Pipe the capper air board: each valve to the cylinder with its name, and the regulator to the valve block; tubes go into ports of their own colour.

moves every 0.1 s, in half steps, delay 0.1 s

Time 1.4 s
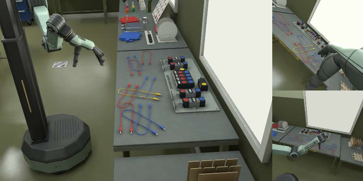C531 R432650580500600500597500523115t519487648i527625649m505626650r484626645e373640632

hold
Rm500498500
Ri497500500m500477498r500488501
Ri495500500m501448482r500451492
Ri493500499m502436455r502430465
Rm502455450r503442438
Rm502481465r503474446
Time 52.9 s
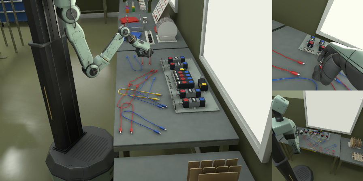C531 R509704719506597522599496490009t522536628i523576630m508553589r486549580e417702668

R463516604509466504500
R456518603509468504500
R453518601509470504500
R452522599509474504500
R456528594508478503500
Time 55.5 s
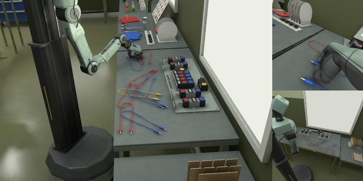C531 R491727766493595531597500524003t522540628i524571631m508553589r486549580e414702675

Rt500502500i501495500
Rt500499500i500499499
Rt500501499i500498498m500500499r500500499
Rt500503498i500496497m500500496r500500496
Rt501504499
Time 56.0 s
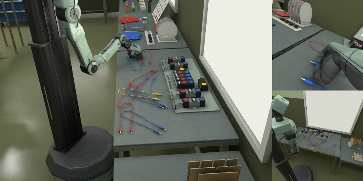C531 R491727766493595531597499524001t523541628i525568630m508553589r486549580e414702675

R501494497t500505499i501495498m500500496r500500496
R500486496m500500496r500500497
R502476490t500503499i500497499m500500496r500500497
R505472484t500502500i500498500m500500496r500501497
R506472477m500500497r500501497
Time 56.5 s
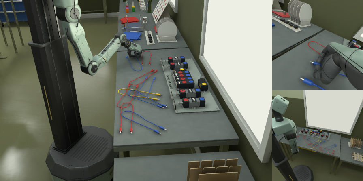C531 R491725765493595531597500524000t522541628i525567630m508553582r487549574e414702675

R506474477t501502499r500501498
R503484485m499500500
hold
hold
hold
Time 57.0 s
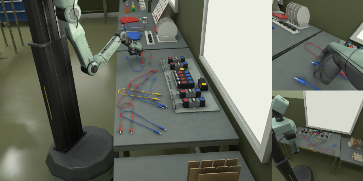C531 R492719761493595531597500524000t522541628i524567631m508553580r486550571e414702674

hold
R519484493t500503499m501500501r500500501
R542466485t500505498i501495497m501500500
R562450477493496495500t501507497i502493496m500500498r500501499
R576440473483492489500i501494496m500501497r500501497
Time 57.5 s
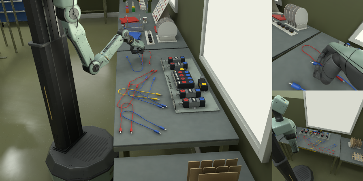C531 R498715759493595531597499525000t522541628i525567631m508553580r486550572e417701675

R582438472477492485500t501508497i501492497m500501497
R584442471471490483500t501510496i501491496r500501498
R587452469468486481500t502511495i502490495m500500499
R591462467466486477500t502513494i502488493m500500499
R593476466463486476500t502514493i503487492r500500499
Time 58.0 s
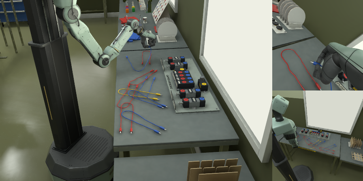C531 R522700749506600506593492536000t522542628i525566631m508554577r486552568e434693685

R594484468462484474500t502516492i503486491
R596492469461484473500
R597496466461484473500t502517492i503485491
R595496467462484474500
R595496467464484473500
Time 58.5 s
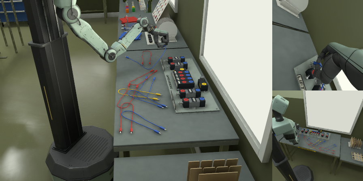C531 R553696737533590470582488555000t522543629i526566631m508554576r486552567e448684690

R596496464465486475500
R597494466469486478500
R597500466471486479500
R589512468477488481500
R561534478485492488500
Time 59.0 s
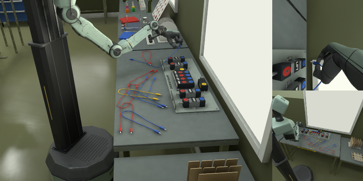C531 R578694728551571452574492567000t522543629i526567631m508554576r486552567e456678691

R528548493492494493500
R506542499497496495500
R498526501
R498514501t502512494i501488493m500500499
Rt502508496i501492496r500501499
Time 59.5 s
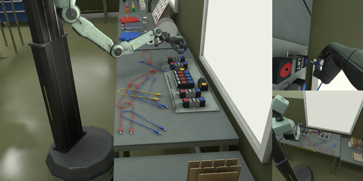C531 R584703726557566450571492570000t522543629i525567631m508554576r486552567e458677689

Rt502507496
hold
Ri501492496r500500501
hold
R500502500499500498500
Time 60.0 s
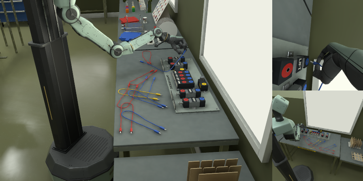C531 R584703726557566450571492570000t523542629i525567631m508554575r486552567e458678689

R500510500488502490500t501507497i501493496
R501516502479504481500m500500501
R499518503486502485500
R497514504
R496508502t501506497i501494497
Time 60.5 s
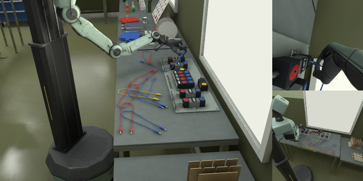C531 R585706726562555443571492570000t523542629i525567631m508554576r486552567e456679691

R496504502
R494502505
R493502508
R491502509t501507497
R492502506t501508496i501492496
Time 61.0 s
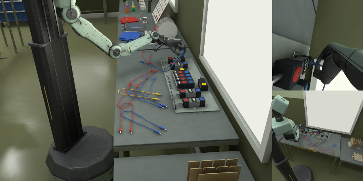C531 R583707727562555443571492570000t522542629i525567631m508554576r486552567e455679691

R496502505t502509496i502491495
Rt502511495i502490494
R499502503i502489494
Rt502512494i502489493
hold
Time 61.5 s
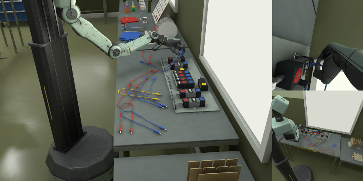C531 R582707728562555443571492570000t522542629i524567632m508554576r486552567e455679691

hold
R502502499501500502500t503519490i503482489m500500501r500499501
R502502499505500504500t505527483i506475481
R500508500t505528482i506474480
R499516498502500499500t505528482i506473479m500500499r500500499
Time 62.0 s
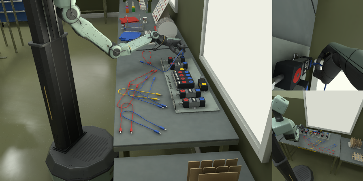C531 R583707728561557444571492570000t522543629i525567632m508554577r486551568e455679691

R496526497504500495500
R493536495506500495500t506528482
R492542493507500496500
R492552493505500497500
R495548494
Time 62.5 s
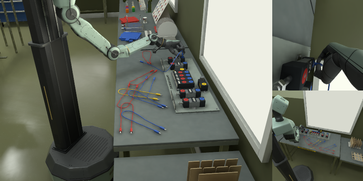C531 R582710727564556448570484569000t519544628i524568633m508554576r486552567e453682689

R495536496498500505500t508526483
R499516498494500510500
R504496503489500510500
R504492503492500506500
hold
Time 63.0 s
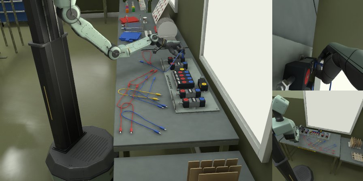C531 R582712728562557445571490570000t519545628i524568633m508554576r486552567e453681690

hold
R503498501
R503500501t505521487i505477484
Rt502508497i502492496
Rt500499500i500501500
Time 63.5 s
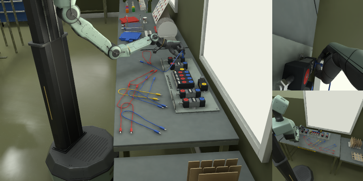C531 R582711728562556445571490570000t520544629i525568633m508554576r486552567e454680690

hold
Rt500499499i499502500
hold
Rt500497500i499504500
Rt501494500i499508499m500499504r500499503
Rt502493500i499505498m500499507r500499506
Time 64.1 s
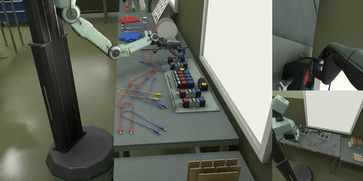C531 R582711728562557445571490570003t520541628i524571633m508554576r486552567e454680690

Rt502497500i500502498m500500507r500499507
R499496498t501501500i500499499m500500507r500499507
R503474496495500498500m500500506r500499506
R506456495491502496500t501502500i500499500m500499505r500498504
R505466497494502496500m499500502r500499503
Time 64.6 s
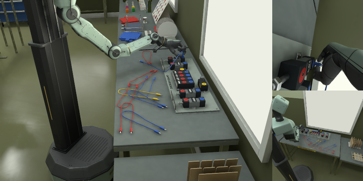C531 R583708727562554444571491570007t521538628i524575631m508553587r487549578e454680690

R502488499m499500502
R500498500m500500501
hold
Rt500502500i501496500
Rt500504500i501495500
Ri501495500
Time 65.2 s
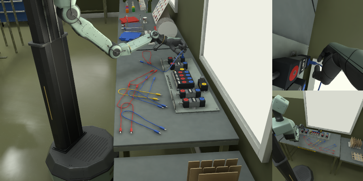C531 R583705727562553442571492570004t522539628i524572631m508552589r487548580e455679691

Rt500503500i500495500
Rt500503500i500495500
Rt500503500i501495500
Rt500503500i501496500
Rt500501500
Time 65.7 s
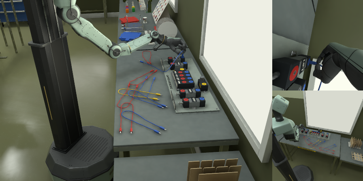C531 R583705727562553442571492570000t522544629i525565631m508552589r487548580e455679691

Rt501508496i501492495m500500499r500500498
Rt502514492i503486491m500500496r500500496
Rt502517490i503483489
Rt503518490i504483489m500500496r500500496
R497506499m500500496r500500497
R496512500502498499500t503517491i504484490m500500496r500500497
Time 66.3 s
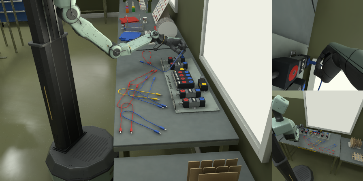C531 R584704727562553442571492570000t522548627i525561630m508552584r487549575e455679691

R493520499504498498500t503517490i504483489m500500496r500501497
R489532497505500497500t502515491i503485490m500500497r500501497
R488542495505500497500t503516491i503484489m500501498r500501498
R488552495504500498500i504483488r500501499
R488556495502500499500i504482488
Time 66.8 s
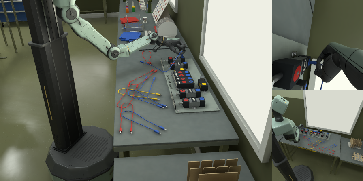C531 R583705726566552446570484570000t520550627i525563631m508553579r487550571e453682689

R488556495t504516490
R492546497496502509500i505480487
R499532503489502514500t505516490i505479487
R502524504488500513500t505516489i505478486
Rt505517489r500500499
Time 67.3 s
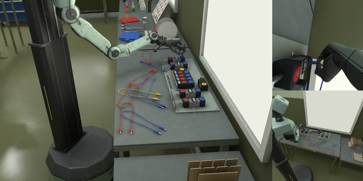C531 R583705727564553444571487569000t520551627i525564631m508553579r487550570e454681690

Ri505478485m500500499
Rt505518488
R496524497i505477484
Rt505519487r500501500
Rt506519487i506476483r500501499
R497516499t506520487m500500499
R497502499t506520486i506476482
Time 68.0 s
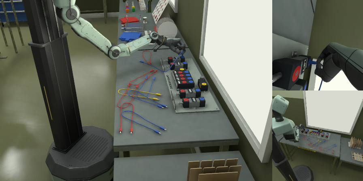C531 R583705727564553444571489570000t520551627i525563631m508553578r486551569e454680690

R497496499t505518488i505479485m500500501r500500501
Rt503506495i502492493m500500502r500498505
Rt502491502i499508499m500499509r500499506
R497498499t501485503i498514500m500499506r500499507
Rt501485502i498514501r500499506
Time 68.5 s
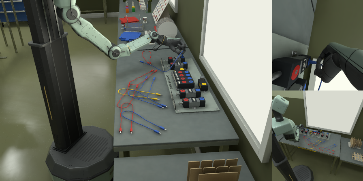C531 R583705726563553444571490570000t522546627i525567630m508552583r487550574e454680690

Rm499500503r500499505
Rt501498499i500502500m499500505
Rt500501500i500499500
R490490507t500499500i500501500
R473476518
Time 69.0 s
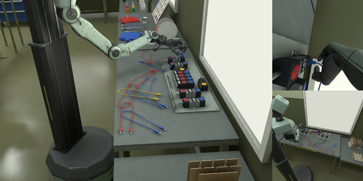C531 R583705726563553443571490570010t522535629i523578631m508552589r487549580e454680690

R453470522504498507500
R432472517509494518500
R421476509514490527500
R416484502519488537500
R411490498525486545500
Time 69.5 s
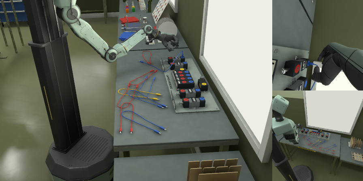C531 R566698731557566452568494573013t522534629i523579631m508552590r487549580e448685689

R409494497528482551500
R409496497530480554500
R410502499532480558500
R410510499531480561500
R411520496531480561500
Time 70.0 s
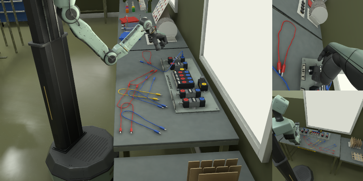C531 R539699732524596483553502585013t522534629i523579631m508552590r487549580e448687682

R409530497530480559500
R410544499530482554500
R415556501527484549500
R437560508519488537500
R468558516512494523500
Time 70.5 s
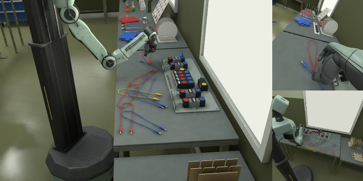C531 R513710734477597508536500593013t522534629i523579631m508552590r487549580e447690673

R489546517505498511500
R498528510
R500514504
hold
R500500500500500500500
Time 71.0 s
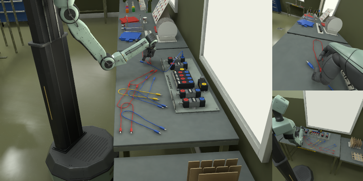C531 R510718737470595511535500594013t522534629i523579631m508552590r487549580e444692672

hold
hold
R490510503500516500500
R482518505500530500500
R486514503500520500500
hold
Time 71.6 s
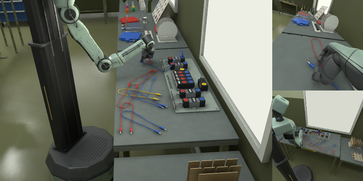C531 R508721738472595515547500588013t522534629i523579631m508552590r487549580e438695671

hold
hold
hold
R487510502500518500500
R482522505500530500500
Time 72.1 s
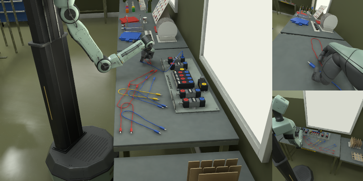C531 R508721738472595516549500587013t522534629i523579631m508552590r487549580e438695671

R485530505500522500500
R491532505
R497522504
hold
hold
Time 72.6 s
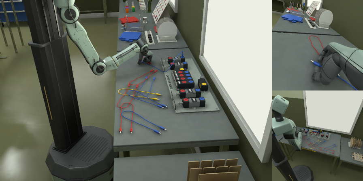C531 R505727739474595520560500580012t523534628i523579630m508552590r487549580e430699669

Rt500501500i500498500
Rt499505500i500495500
hold
Ri501495500
Ri501495500
